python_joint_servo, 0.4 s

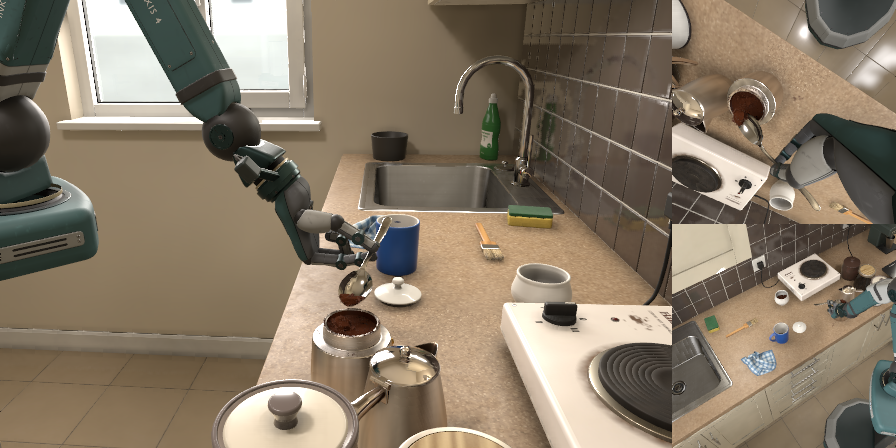R joints 51 20 133 -17 -171, 378 -421 149, 55 -82 -16, 0 20 -98, 0, tips 16 40 124, 17 52 124, 6 45 63. Torso joints 718. Camera -65 -890 412, 60 73 -33, 77 -64 -1
arm.servo_j([0.885, 0.347, 2.329, -0.299, -2.987])
arm.gripper.move(0.000)
arm.move_thumb(0.016, 0.040, 0.124)
arm.move_index(0.017, 0.052, 0.124)
arm.move_middle(0.006, 0.045, 0.063)
torso.move(0.718)

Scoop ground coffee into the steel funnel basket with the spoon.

arm.servo_j([0.885, 0.349, 2.323, -0.306, -2.938])
arm.move_thumb(0.016, 0.051, 0.120)
arm.move_index(0.019, 0.043, 0.121)
